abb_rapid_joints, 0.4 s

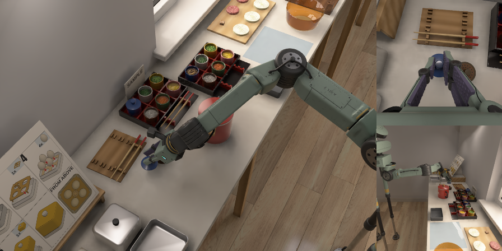R joints 16 102 -97 92 -113 68 72, 844 302 90, 57 13 -81, 21 -98 -1, 16. Torso joints 601. Base. Camera 335 884 1247, 32 -52 -79, -84 -54 1
MoveAbsJ [16.3,101.6,-97.0,92.4,-112.8,67.9,71.8], vmax, fine, tool0;
g_MoveTo 16.1;
Set_torso [600.9];
Set_base [0.0,0.0,0.0];

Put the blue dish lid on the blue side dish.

MoveAbsJ [28.1,105.2,-91.9,96.8,-107.2,68.2,64.8], vmax, fine, tool0;
g_MoveTo 10.2;
Set_base [0.1,0.0,0.0];
